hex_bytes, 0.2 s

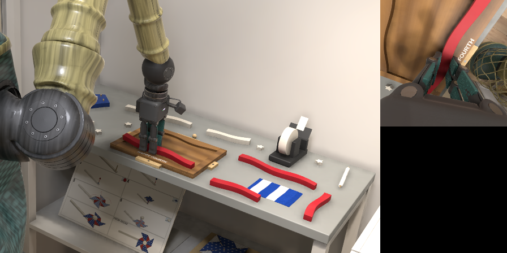R -39 745 1541, -2 100 6, -38 4 -92, 21. Camera 782, 4 40 91, 100 -10 0

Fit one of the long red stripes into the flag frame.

7F88168357E983A7FEFFF
